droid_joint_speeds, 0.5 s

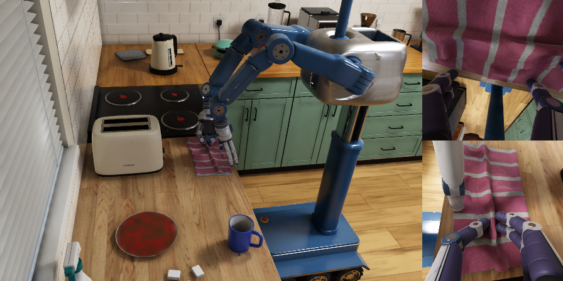R joints 110 -17 77 79 -38 -56, 621 37 19, 15 60 -79, 98 0 19, 10, tips 0 -14 145, 12 13 146, -12 13 146. L joints 115 -13 77 7 -49 106, 552 138 19, -22 4 -97, 15 -99 -8, 119, tips 0 69 146, 12 -68 147, -12 -67 147. Torso joints 840. Camera 908 1398 931, -18 -82 -54, -98 19 5

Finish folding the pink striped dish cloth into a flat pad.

[-0.01, 0.01, -0.02, -0.02, 0.00, 0.02, 1.00, 0.000, 0.013, 0.000, 0.000, -0.013, 0.000, 0.000, -0.014, 0.001, 0.00, 0.00, 0.00, 0.00, 0.00, 0.00, 0.05, 0.000, 0.000, 0.000, 0.000, 0.000, 0.000, 0.000, 0.000, 0.000, 0.000]
